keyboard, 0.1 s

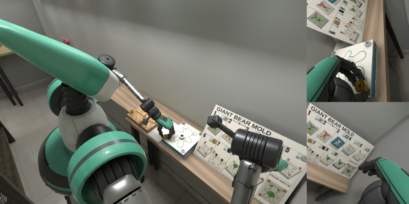R 249 441 259, 0 100 0, 83 0 55, 96, tips 15 -12 123, 21 106 124, 4 106 125, -13 107 122, -28 104 102. L 47 745 666, 0 100 0, -96 0 28, 20, tips 17 -28 125, 25 -65 126, 5 -60 124, -10 -43 56, -22 -42 51. Base. Camera 810, -2 60 80, 100 3 0

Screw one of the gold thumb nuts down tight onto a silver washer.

L> z2 thumb 0 2 -1 middle 0 -1 0
